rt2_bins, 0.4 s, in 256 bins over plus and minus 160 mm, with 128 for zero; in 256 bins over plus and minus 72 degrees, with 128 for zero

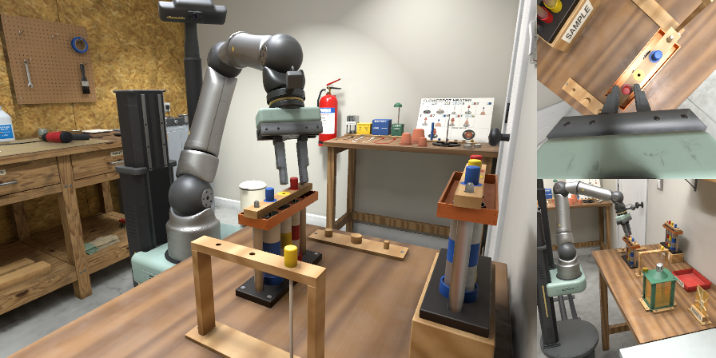R 408 -105 171, 24 -24 -94, -71 -71 0, 26. Camera 691 -622 312, -53 81 -24, 84 54 -2

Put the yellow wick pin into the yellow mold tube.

0 136 113 152 128 128 126 196
